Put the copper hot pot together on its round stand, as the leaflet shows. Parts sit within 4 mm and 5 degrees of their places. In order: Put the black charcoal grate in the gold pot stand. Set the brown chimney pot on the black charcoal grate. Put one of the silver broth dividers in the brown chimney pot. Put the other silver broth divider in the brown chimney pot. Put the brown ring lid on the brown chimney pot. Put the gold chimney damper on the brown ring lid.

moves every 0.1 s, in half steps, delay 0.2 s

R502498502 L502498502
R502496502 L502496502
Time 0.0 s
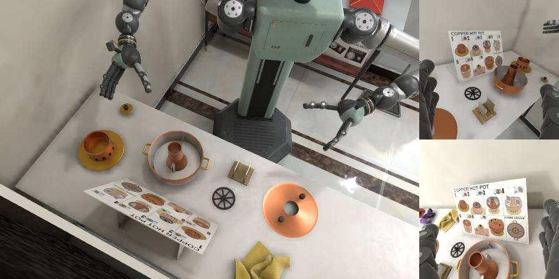C563 R442702396504531405405529505126t500425645i523574647m500574647r477574647e465676538 L598712372408518464461487591126t500576645i523426647m500426647r477426647e726714440

R502488502e500490500 L502490502e500492500
R502478502e500480500 L502480502e500480500
R502470502e498470500 L502470502e500470500
R502462504e498464500 L502462502e500464500
R500454502e500456500 L500454502e500456500
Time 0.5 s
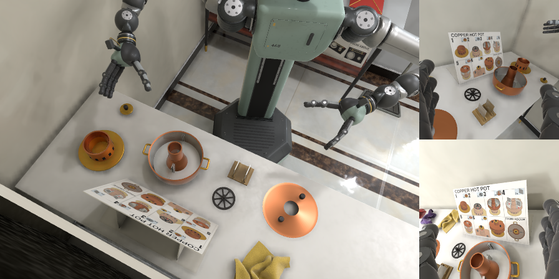C563 R442698396504531405405529505126t500425645i523574647m500574647r477574647e465673538 L598708372408518464462487591126t500576645i523426647m500426647r477426647e726710440

R500448502e500454498 L502448502e500454498
R502446502e500456500 L502446502e500456498
R502450502e500456500 L502450502e498458498
R502454502e500456500 L502456502e500458498
R502460502e500460500 L502462502e500460500
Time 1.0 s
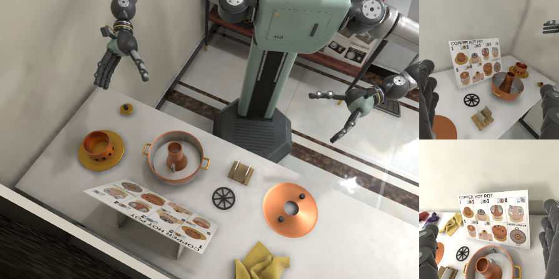C563 R442684396504531405405529505126t500425645i523574647m500574647r477574647e465661538 L598694372408518464462487591126t500576645i523426647m500426647r477426647e726698440

R502458502e500462500 L502458502e500462500
R502460502e500462500 L502460502e500464500
R502460504e500462500 L502462504e500464500
R502462504e500462500 L502462502e500462500
R502460502e498462500 L502460502e500460500
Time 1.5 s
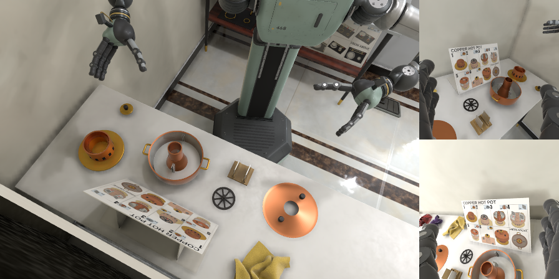C563 R442674396504531405405529505126t500425645i523574647m500574647r477574647e465650538 L598684372408518464462487591126t500576645i523426647m500426647r477426647e726688440

R502456502e498460498 L502456502e500460500
R502458502e498458498 L500458502e500460500
R502456502e500456500 L500458502e500458500
R502456502e500458498 L502456502e500458500
R502460502e500462500 L502460502e500462500
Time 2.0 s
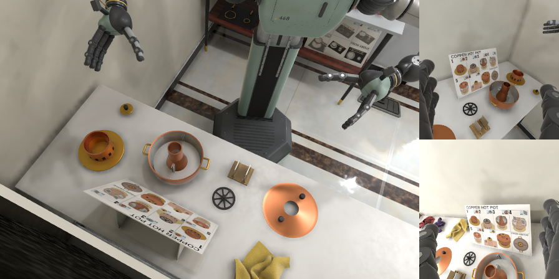C563 R442663396504531405405529505126t500425645i523574647m500574647r477574647e465639538 L597673372408518464462487591126t500576645i523426647m500426647r477426647e726676440

R502462502e498464500 L502462504e500464500
R502460502e498460500 L502460504e500462500
R502456504e500456500 L502456502e500458500
R502454504e500456500 L502456502e500456500
R502454502e500458498 L502456502e500456500
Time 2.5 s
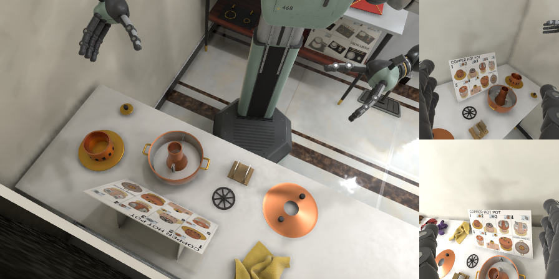C563 R442652396504531405405529505126t500425645i523574647m500574647r477574647e465628538 L597662372408518464461487591126t500576645i523426647m500426647r477426647e726665440

R502460502e498462498 L502460502e500462500
R502462502e498462500 L502462502e500464500
R502460502e498458500 L502462502e500460500
R502466502e498458500 L502466504e502458502
R502474504e498470500 L502474504e502468502
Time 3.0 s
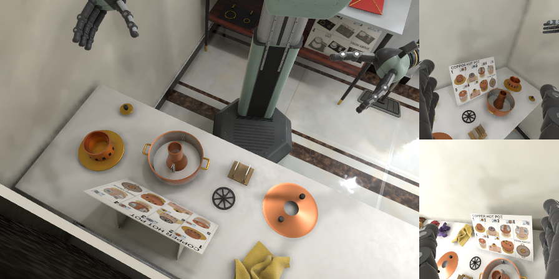C563 R442641396504531405405529505126t500425645i523574647m500574647r477574647e465617538 L597651372408518464462487591126t500576645i523426647m500426647r477426647e726654440

R502482504e500484500 L502484502e500484500
R502492502e500494498 L502494502
hold
hold
hold
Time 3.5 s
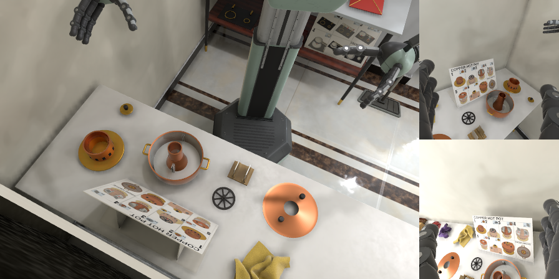C563 R442638396504531405405529505126t500425645i523574647m500574647r477574647e465612538 L598648372408518464461487591126t500576645i523426647m500426647r477426647e726650440

hold
B501500500
B507501498
B518502494
B530503490
B539504488
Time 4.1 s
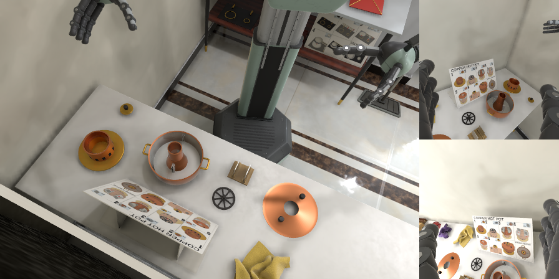C563 R442637396504530405405529506126t500425645i523574647m500574647r477574647e465612536 L597647372408517464462488592126t500576645i523426647m500426647r477426647e725650436

B546504486
B553505483
B557505482
B556505482
B554504482
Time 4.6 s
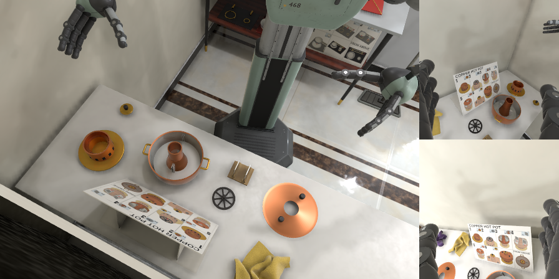C563 R436638379499531405405529511126t500425645i523574647m500574647r477574647e468612517 L590648346407518469467487593126t500576645i523426647m500426647r477426647e722650402

B551504483
B546504486
B539504488
B529503490
B518502494
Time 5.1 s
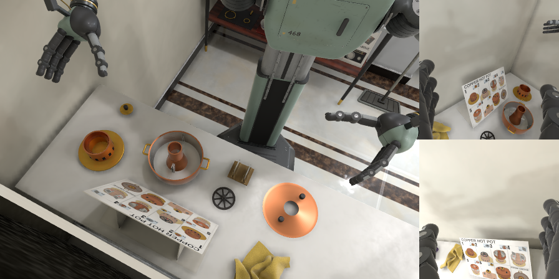C563 R429638361493531405406529517126t500425645i523574647m500574647r477574647e469612498 L580648318405518475473487595126t500576645i523426647m500426647r477426647e716650369

hold
hold
hold
hold
hold
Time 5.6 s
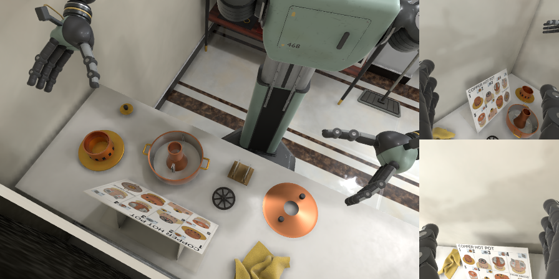C563 R427637357491531405406529518126t500425645i523574647m500574647r477574647e470612495 L578647313404518476474487596126t500576645i523426647m500426647r477426647e715650363

hold
hold
hold
hold
hold
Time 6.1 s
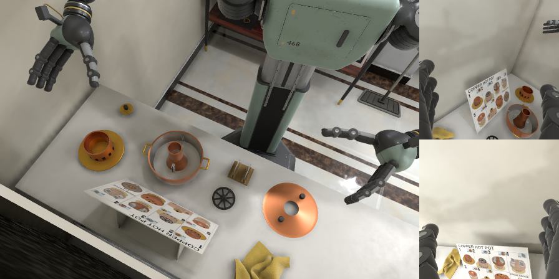C563 R427638356492531405406530518126t500425645i523574647m500574647r477574647e469612494 L578648312404518476474487596126t500576645i523426647m500426647r477426647e714650362

hold
Ri500505498r500505498
Ri500514493r500514493
Ri500523487r500523487
R502498502
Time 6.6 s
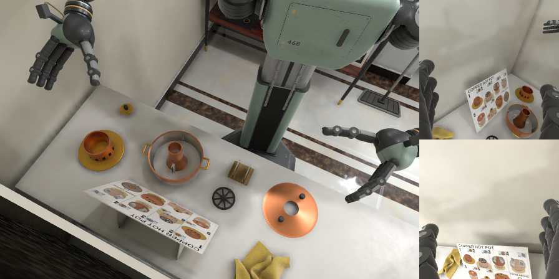C563 R427638357491531405406529518126t500425645i523576646m500574647r477576646e469612494 L578648313404518476474487596126t500576645i523426647m500426647r477426647e714650362

Ri500513491r500513491
Ri500509493r500509493
hold
hold
R503508492501502490500t500502500m500499500
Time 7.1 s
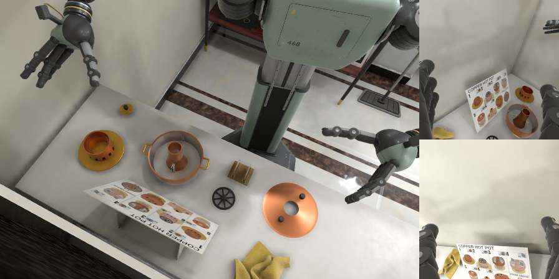C563 R427638357491531405406529518126t500424645i523601631m500574647r477601631e469612494 L578648313404518476474487596126t500576645i523426647m500426647r477426647e714650363

R501518484502506478500t500505500m500495500
R502528476503510468500t500508500m500492500
R505538468506512458500t500510500m500490500
R507548462506514452500t500510500m500490500
R512556459508516451500t500509500m500490500
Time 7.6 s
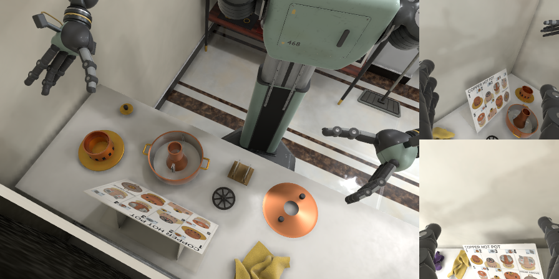C563 R427643352493534406414546523118t500431645i523603629m500567647r477603629e463614490 L578648312404518476474487596126t500576645i523426647m500426647r477426647e714650362

R518560459508518451500t500507499m500489499
R523562460510518451500t500506499m500489499
R529566462512520449500t500506500m500489500
R533568463514520449500t500507500m500490500
R539572465514520451500t500508500m500489500
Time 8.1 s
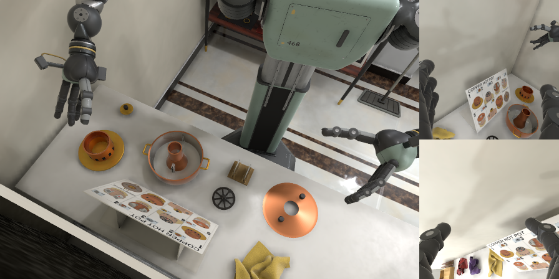C563 R431659341497543410449577539090t500443645i523603629m500550646r477603629e453619478 L578648312404518476474487596126t500576645i523426647m500426647r477426647e714650363

R543576466516522453500t500509500m500489500
R549580468518522455500t500509500m500490500
R555580471518522455500t500509500m500495500
R558582475520524456500t500509500m500496500
R562580479520524460500t500509500
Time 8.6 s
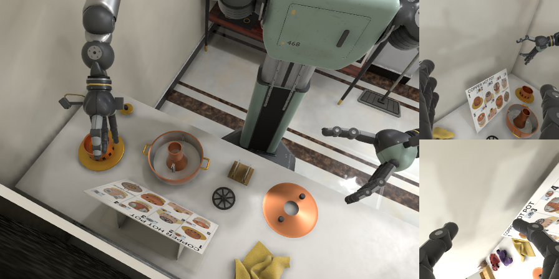C563 R442681331502556417496583556064t500453645i523603629m500535646r477603629e445627464 L578648312404518476474487596126t500576645i523426647m500426647r477426647e714650363

R564582483521522464500t500509500
R565580487521522466500t500503499m500494499
R567578492521524468500t500510498i500497503m500483496r500497503
R571580496523524468500t500502500i500499500m500501500r500499500
R568578498522522472500t500502500
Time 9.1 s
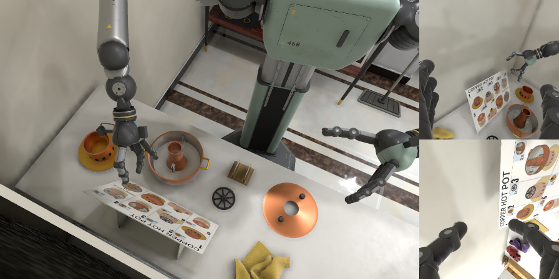C563 R458704325508568428538565566049t500463645i523603629m500529646r477603629e440638449 L578648312404518476474487596126t500576645i523426647m500426647r477426647e714650363

R570578500522524474500i500502498r500502498
R572576504520524478500
R574576508520524480500e505546440
R571576510522524480500e507544440
R571572512522524482500
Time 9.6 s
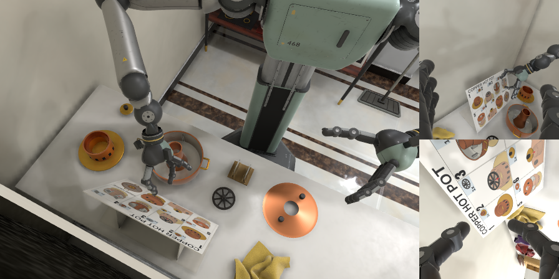C563 R477726325513579440566539564048t500466645i523603629m500532646r477603629e439651434 L578648312404518476474487596126t500576645i523426647m500426647r477426647e714650363

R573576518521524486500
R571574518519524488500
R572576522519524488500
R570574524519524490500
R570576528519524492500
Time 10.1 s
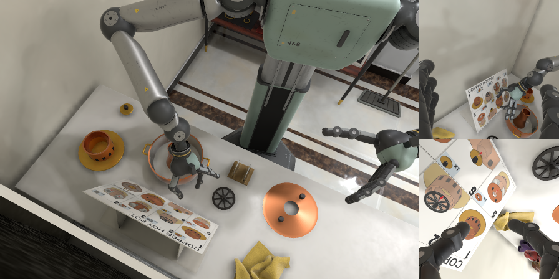C563 R496747328513587453584516552048t500466645i523603629m500532646r477603629e444664420 L578648312404518476474487596126t500576645i523426647m500426647r477426647e714650363

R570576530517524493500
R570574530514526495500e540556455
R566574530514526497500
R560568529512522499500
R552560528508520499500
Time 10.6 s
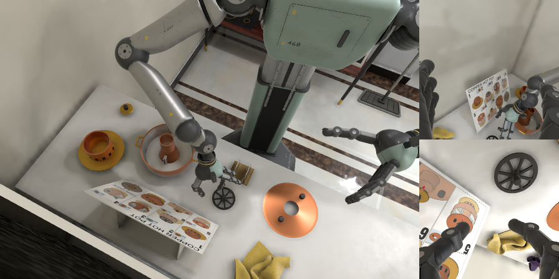C563 R515768335510593464595502532048t500466645i523603629m500532646r477603629e454680408 L578648312404518476474487596126t500576645i523426647m500426647r477426647e714650363

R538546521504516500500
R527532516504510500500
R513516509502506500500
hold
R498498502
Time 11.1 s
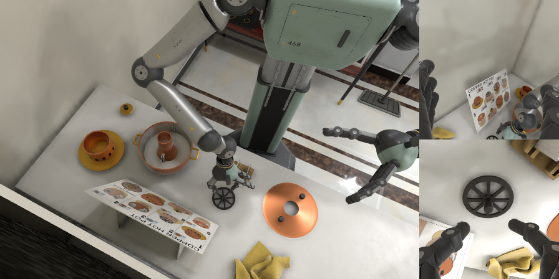C563 R526782340506595469598500518048t500466645i523603629m500532646r477603629e461689405 L578648312404518476474487596126t500576645i523426647m500426647r477426647e714650363

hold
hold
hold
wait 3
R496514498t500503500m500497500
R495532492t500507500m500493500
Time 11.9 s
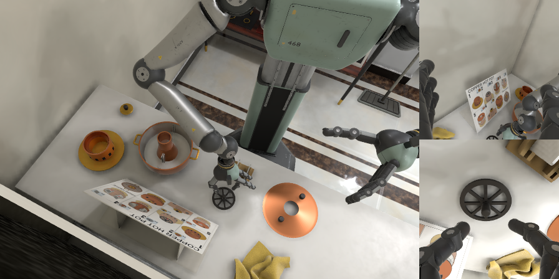C563 R526782340505595469598500517048t500466645i523603629m500532646r477603629e461689405 L578648312404518476474487596126t500576645i523426647m500426647r477426647e714650363

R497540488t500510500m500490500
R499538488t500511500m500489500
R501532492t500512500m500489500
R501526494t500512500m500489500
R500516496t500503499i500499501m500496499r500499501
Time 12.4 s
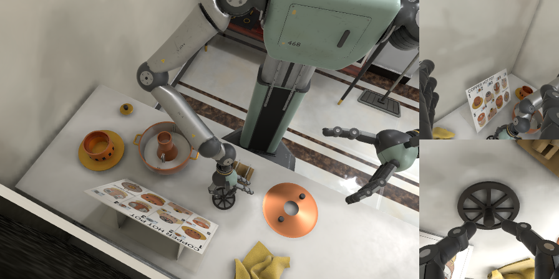C563 R525791337505595469598500517024t500478645i523603629m500520646r477603629e464693404 L578648312404518476474487596126t500576645i523426647m500426647r477426647e714650363

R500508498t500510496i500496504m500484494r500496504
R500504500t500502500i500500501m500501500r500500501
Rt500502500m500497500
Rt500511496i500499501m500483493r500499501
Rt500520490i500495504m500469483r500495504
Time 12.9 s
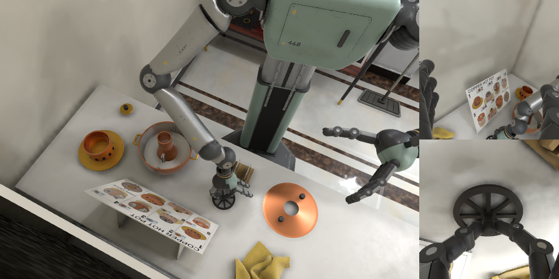C563 R526794336505595469598500517012t500484644i523601631m500513646r477601631e466694403 L578648312404518476474487596126t500576645i523426647m500426647r477426647e714650363

Rt500523488i500493506m500466479r500493506
R500496502t500523488i500493505m500466479r500493505
R500490502t500518492i500494505m500473486r500494505
R498482502t500512496i500493505m500482492r500493505
R498470502t500509497i500493504m500485494r500493504
R500464502i500495503m500484493r500495503
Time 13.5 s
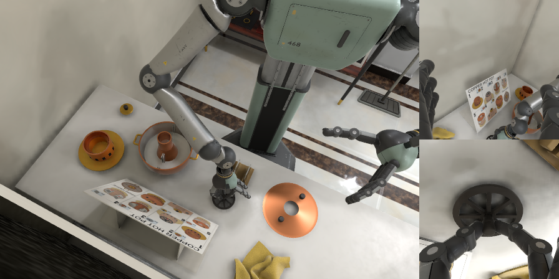C563 R526793336505595469598500518010t500485644i523592638m500512646r477592638e465693403 L578648312404518476474487596126t500576645i523426647m500426647r477426647e714650363

R500464502t500511495i500496502m500482492r500496502
R502470502t500514494i500495503m500479490r500495503
R500482500t500516493m500476488
Rt500518492i500496502m500473486r500496502
Rt500519491m500471484
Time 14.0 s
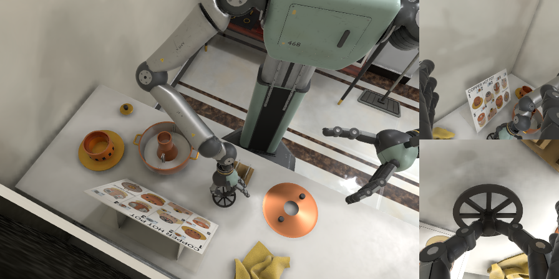C563 R526785336505595469598500517010t500485644i523583643m500513646r477583643e463691403 L578648312404518476474487596126t500576645i523426647m500426647r477426647e714650363

Rt500521489m500468481
Rt500520490i500499500m500469482r500499500
Ri500498501r500498501
R502498504i500498501r500498501
hold
hold
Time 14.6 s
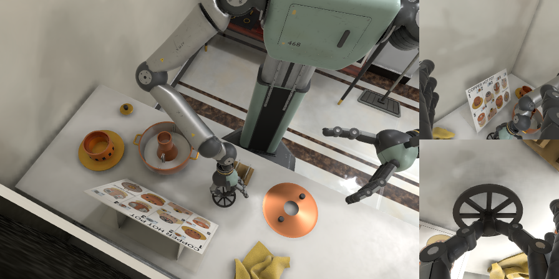C563 R526785336505595469598500517009t500486644i523579645m500512646r477579645e463691403 L578648312404518476474487596126t500576645i523426647m500426647r477426647e714650363

hold
R496478502500504500500
R488458503500510500500e488484495
R468442503500518500500e478474500
R445438505500524500500e471468512
R425442508500528500500e464462523
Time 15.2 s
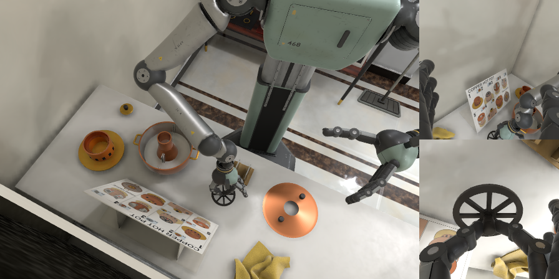C563 R523778337503595469599500510009t500486644i523579645m500512646r477579645e460688404 L578648312404518476474487596126t500576645i523426647m500426647r477426647e714650363

R413448513500528500500
R404456516500530500500
R402464520500530500500
R402470524502528500500
R402472524500528498500
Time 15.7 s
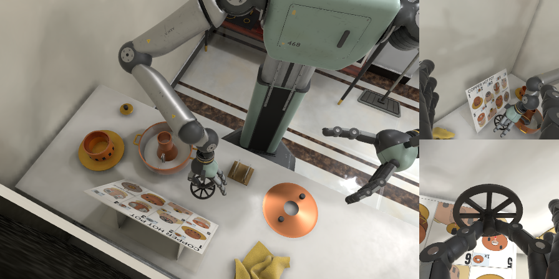C563 R499765340495595469599500483009t500486644i523579645m500512646r477579645e450676414 L578648312404518476474487596126t500576645i523426647m500426647r477426647e714650363

R399476526500530500500
R401480530500530500500
R401484532500530500500
R399486534500530500500
R401488536500528500500
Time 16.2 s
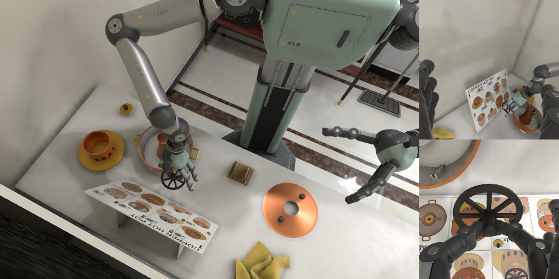C563 R472759347488595471590499457009t500486644i523579645m500512646r477579645e443664428 L578648312404518476474487596126t500576645i523426647m500426647r477426647e714650363

R404490538500528500500
R404492540500528500500
R406494540500530500500
R406496544500530500500
R406498546500528500500
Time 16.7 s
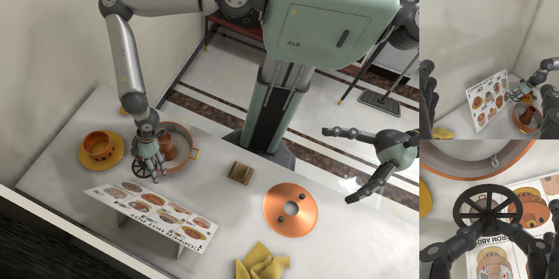C563 R445758358481595476575498434009t500486644i523579645m500512646r477579645e440653439 L578648312404518476474487596126t500576645i523426647m500426647r477426647e714650363

R408500548500528502500
R411504551500530502500
R411506553500530500500
R411510555498528500500
R413514557498528500500
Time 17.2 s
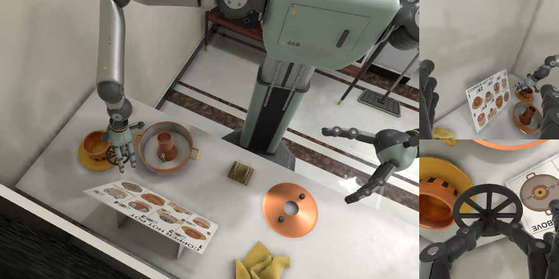C563 R419759371475595482555498416009t500486644i523579645m500512646r477579645e440646445 L578648312404518476474487596126t500576645i523426647m500426647r477426647e714650363

R417520559500528500500
R429524552500526500500
R442532545500524502500
R463532531500518502500
R482530521500512500500
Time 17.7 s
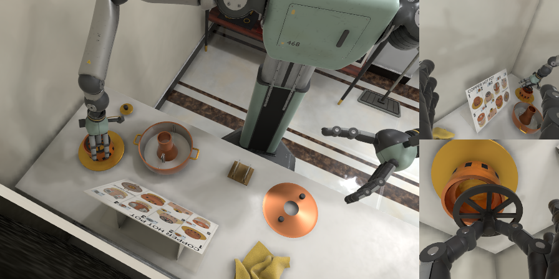C563 R398766385472595488533497405009t500486644i523579645m500512646r477579645e440646446 L578648313404518476474487596126t500576645i523426647m500426647r477426647e714650363

R495514508500508500500
R500502502
R504496500500500502500
hold
R502496502
